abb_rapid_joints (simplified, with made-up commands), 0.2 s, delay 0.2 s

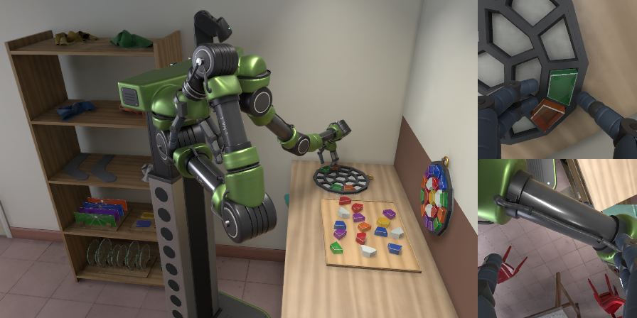R joints 29 79 129 20 115 -14, 232 -343 1447, 0 0 -100, 100 0 0, 126, tips 0 -75 146, 12 74 147, -12 74 147. L joints 70 39 53 -40 -91 -91, 226 815 862, 1 0 -100, -94 34 -1, 43, tips 0 31 145, 12 -30 146, -12 -30 147. Torso joints 644. Base. Camera 754 -1014 1855, -45 76 -46, 87 50 -2
T_ROB_R: MoveAbsJ [29.2,78.6,128.7,20.3,115.0,-14.3], v10, fine, tool0;
T_ROB_R: g_MoveTo 126.1;
T_ROB_R: Set_thumb [0.0,-74.8,145.6];
T_ROB_R: Set_index [11.5,73.6,146.7];
T_ROB_R: Set_middle [-11.5,73.6,146.7];
T_ROB_L: MoveAbsJ [69.9,38.7,52.6,-39.6,-90.9,-90.8], v10, fine, tool0;
T_ROB_L: g_MoveTo 43.3;
T_ROB_L: Set_thumb [0.0,30.8,145.3];
T_ROB_L: Set_index [11.5,-29.6,146.4];
T_ROB_L: Set_middle [-11.5,-29.7,146.5];
Set_torso [643.6];
Set_base [0.0,0.0,0.0];

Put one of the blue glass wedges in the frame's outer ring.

T_ROB_L: MoveAbsJ [65.6,43.5,46.8,-34.8,-104.0,-70.8], v200, fine, tool0;
T_ROB_L: g_MoveTo 44.0;
T_ROB_L: Set_thumb [0.0,30.4,145.2];
T_ROB_L: Set_index [11.5,-29.7,146.3];
T_ROB_L: Set_middle [-11.5,-30.2,146.4];
